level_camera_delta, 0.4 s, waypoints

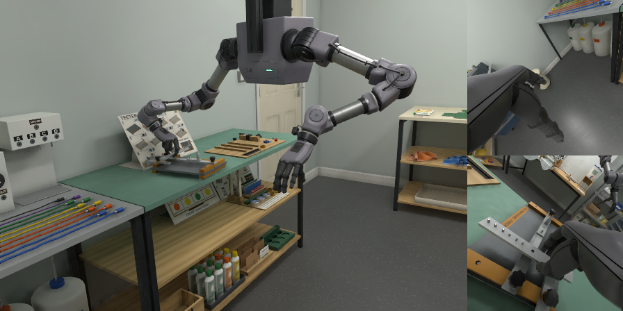R -322 459 1797, 4 100 5, 90 -1 -44, 18, tips 16 30 124, 22 63 125, 5 63 125, -12 43 56, -28 40 51. L 165 408 1154, 0 100 0, 78 0 63, 96, tips 15 12 123, 26 -105 124, 5 -106 125, -16 -106 122, -40 -102 103. Base. Camera 541, -1 26 97, 100 4 0

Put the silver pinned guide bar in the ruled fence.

R500507500500500500485t503527489i499483494m500488495r500500500l500500500 L500500500 B500500500
